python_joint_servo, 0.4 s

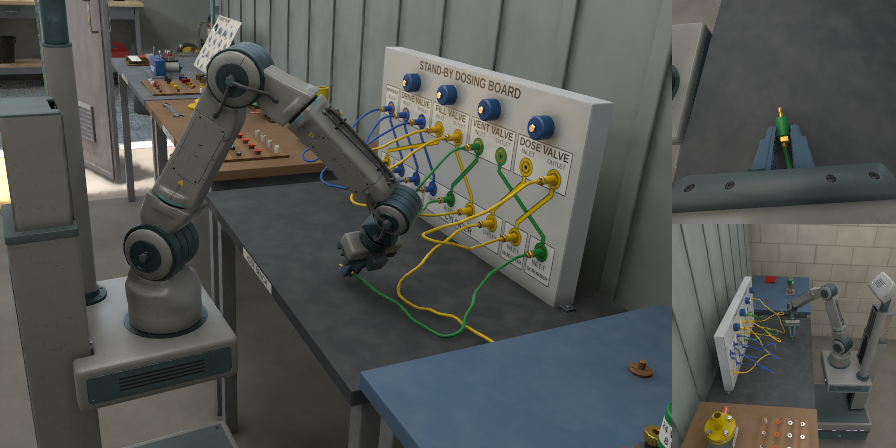R joints 44 21 6 112 27 76 -144, 402 -149 34, -3 62 -78, 100 4 -1, 15. Torso joints 330. Base. Camera -189 -1175 604, 44 82 -37, 89 -46 4
arm.servo_j([0.775, 0.365, 0.103, 1.963, 0.464, 1.319, -2.511])
arm.gripper.move(0.015)
torso.move(0.330)
base.move(0.000, 0.000, 0.000)

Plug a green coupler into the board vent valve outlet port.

arm.servo_j([0.779, 0.217, 0.077, 1.953, 0.577, 1.360, -2.272])
arm.gripper.move(0.000)
